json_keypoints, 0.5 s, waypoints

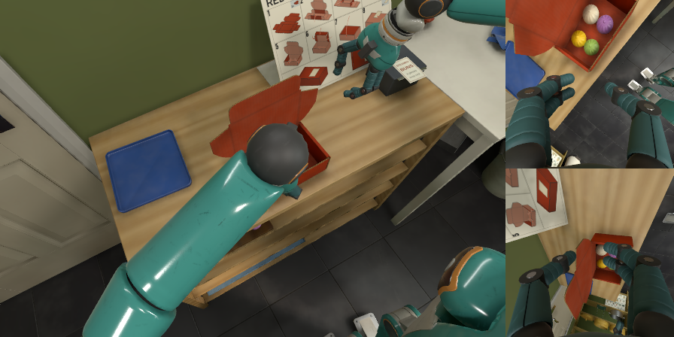R 604 -72 1021, 28 24 -93, -94 -10 -31, 39, tips 0 -29 145, 12 28 147, -12 28 147. L 455 197 1011, 31 -9 -95, -76 -61 -20, 44, tips 0 31 146, 12 -30 147, -12 -30 147. Base. Camera 223 304 1531, 46 -16 -88, -41 -91 -5
{"right": {"points": [570.5, -100.5, 1132.5, 632.3, -69.1, 1030.1, 576.2, -75.4, 1011.6], "thumb": [0.0, -28.8, 145.5], "index": [11.5, 27.8, 146.7], "middle": [-11.5, 27.5, 146.8]}, "left": {"points": [417.7, 207.7, 1124.2, 430.6, 177.9, 1004.4, 479.3, 216.9, 1016.8], "thumb": [0.0, 30.7, 145.7], "index": [11.5, -30.0, 146.9], "middle": [-11.5, -30.0, 146.7]}, "base": [0.0, 0.0, 0.000]}

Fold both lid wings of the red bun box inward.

{"right": {"points": [613.1, -62.4, 1123.5, 674.7, -30.9, 1021.1, 618.3, -37.2, 1002.6], "thumb": [0.0, -29.3, 146.2], "index": [11.5, 27.8, 147.0], "middle": [-11.5, 27.9, 146.8]}, "left": {"points": [443.2, 235.8, 1128.3, 455.6, 209.0, 1008.0, 509.4, 233.2, 1023.6], "thumb": [0.0, 28.8, 145.7], "index": [11.5, -29.0, 146.9], "middle": [-11.5, -29.0, 146.7]}, "base": [0.0, -0.2, 0.000]}
